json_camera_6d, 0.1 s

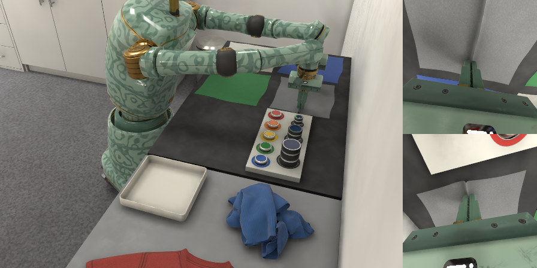R 366 -108 1377, 0 80 60, -94 -20 27, 2. L 428 -210 1510, 1 79 61, -94 -20 27, 2. Base. Camera 1553, 0 -79 -61
{"right": {"position": [0.366, -0.108, 1.377], "rotation": [-0.334, 0.564, -0.755, -0.943, -0.200, 0.267], "gripper": 0.002}, "left": {"position": [0.428, -0.210, 1.510], "rotation": [-0.340, 0.578, -0.741, -0.940, -0.203, 0.273], "gripper": 0.002}, "base": [0.000, 0.000, 0.000]}

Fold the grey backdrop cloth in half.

{"right": {"position": [0.366, -0.122, 1.366], "rotation": [-0.334, 0.564, -0.755, -0.943, -0.199, 0.268], "gripper": 0.000}, "left": {"position": [0.428, -0.223, 1.499], "rotation": [-0.340, 0.579, -0.741, -0.940, -0.203, 0.273], "gripper": 0.000}, "base": [0.000, 0.000, 0.000]}
